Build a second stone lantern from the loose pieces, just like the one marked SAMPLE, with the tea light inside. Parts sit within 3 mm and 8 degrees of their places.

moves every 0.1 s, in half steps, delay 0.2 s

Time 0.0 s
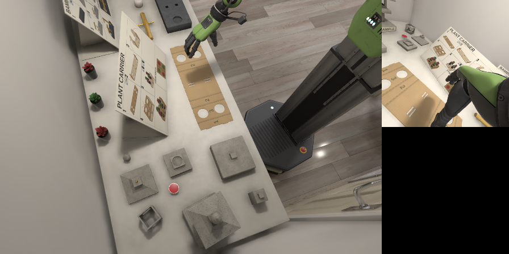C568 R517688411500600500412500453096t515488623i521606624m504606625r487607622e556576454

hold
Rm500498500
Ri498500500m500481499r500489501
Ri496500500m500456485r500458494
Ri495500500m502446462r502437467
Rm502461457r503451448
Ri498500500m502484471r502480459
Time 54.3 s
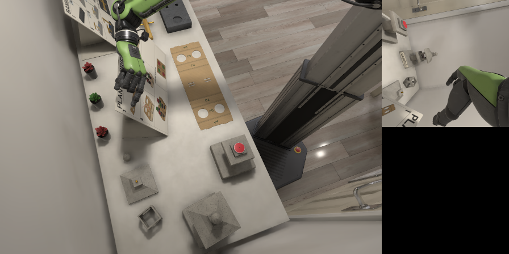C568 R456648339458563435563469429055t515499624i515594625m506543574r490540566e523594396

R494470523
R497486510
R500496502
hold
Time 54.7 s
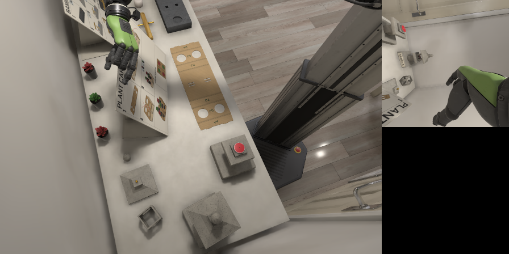C568 R452637347458560433566469431055t515499624i515594625m506543574r490540566e521591394

hold
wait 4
B500500503
B500500512
B500500527
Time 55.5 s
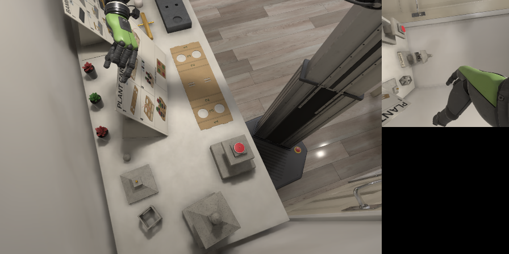C568 R452636347458560432566469431055t515499624i515594625m506543574r490540566e521591394

R503500494 B500500542
B500500555
R501500492500498500500 B500500564
B500500570
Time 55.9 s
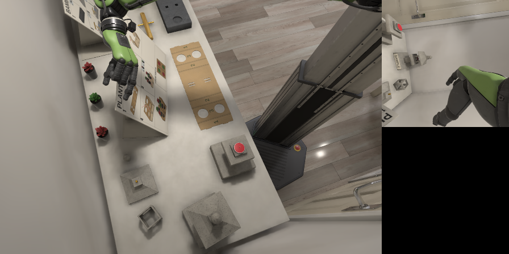C568 R455636330464560429572469437055t515499624i515594625m506543574r490540566e520591385

B500500572
B500500572
B500500568
B500500561
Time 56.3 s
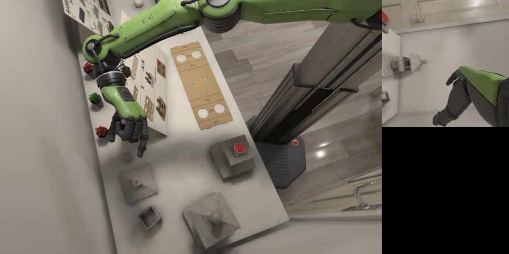C568 R466637289481560423583469455055t515499624i515594625m506543574r490540566e518592359

B500500551
B500500539
R500500504 B500500525
R498498506
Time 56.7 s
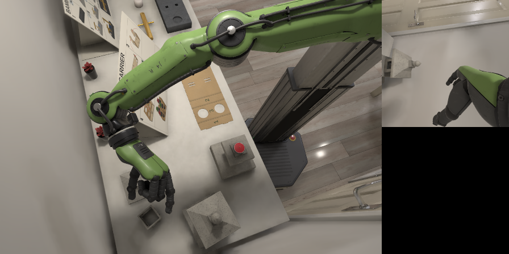C568 R482637259494560421590469470055t515499624i515594625m506543574r490540566e521592335

R498498506
hold
hold
hold
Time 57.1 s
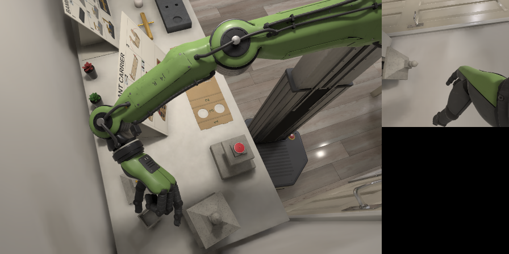C568 R485636255497560420591469473055t515499624i515594625m506543574r490540566e523592329

R501500498
hold
hold
hold
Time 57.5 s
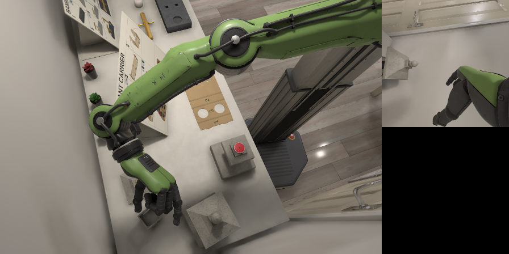C568 R485637255496560420591469472055t515499624i515594625m506543574r490540566e523592330

R500506500e500506500
R500518500e500520500
R500532500e500532500
R500544500e500542500
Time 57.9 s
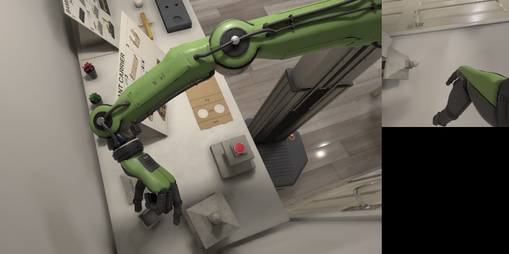C568 R485638256496560420591469472055t515499624i515594625m506543574r490540566e523592330

R500552500e500548503
R500554500e500548503
R500550500e500546500
R501548498e500546500
